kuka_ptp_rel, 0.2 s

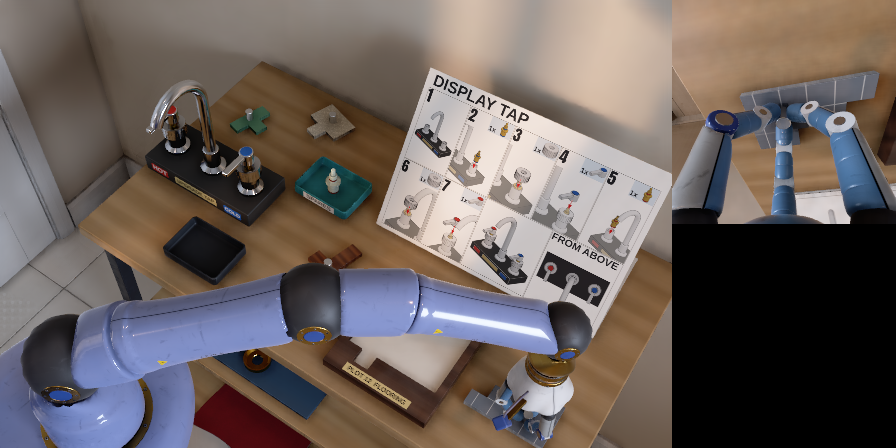R joints 56 64 0 47 0 69 -102, 412 -527 25, 0 0 -100, 69 72 -1, 8, tips 0 -12 146, 10 6 146, -11 7 145. Torso joints 488. Base. Camera -199 -572 1212, 51 32 -79, 53 -85 0

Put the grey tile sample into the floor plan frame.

PTP_REL {A1 0.01, A2 -0.42, A3 0.01, A4 -0.25, A5 -0.01, A6 0.68, A7 0.00}
GRIP(12.8)
SET_thumb({thumb_x 0.0, thumb_y 0.6, thumb_z -1.1})
SET_index({index_x -1.0, index_y -1.0, index_z -1.0})
